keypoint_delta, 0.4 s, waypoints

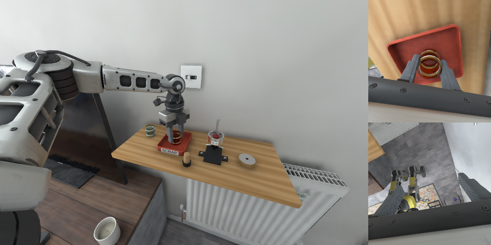R 486 -28 -10, 0 100 0, 88 0 -47, 110. L -34 287 416, 0 100 0, 72 0 69, 41. Base. Head 28 28. Camera 1271, 0 47 88, 100 0 0

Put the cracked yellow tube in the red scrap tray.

R500500500 L500502499514500514486500488 B500500500 E499500
